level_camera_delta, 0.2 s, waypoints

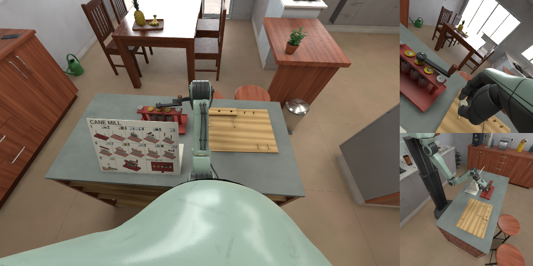R -19 628 573, 1 100 0, -3 0 100, 12, tips 21 38 148, 34 69 150, 9 70 150, -14 51 67. Base. Head 11 56. Camera 848, 0 83 56, 100 0 0

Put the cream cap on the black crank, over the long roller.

R452482514500503500488t504538483i493478490m498482491r500500500 B500500500
